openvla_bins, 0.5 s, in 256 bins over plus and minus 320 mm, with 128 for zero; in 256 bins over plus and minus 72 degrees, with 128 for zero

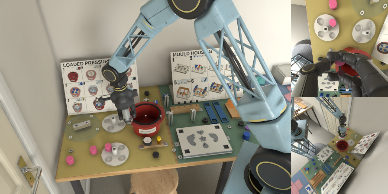R -81 90 1148, 13 71 69, -16 -67 72, 29, tips 0 -26 176, 30 -20 143, 0 26 178, -30 -20 143. Camera 974, -4 -77 -64

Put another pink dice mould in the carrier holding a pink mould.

115 172 117 129 129 129 24 128 128 128 128 128 128 128 128 128 128 128 128
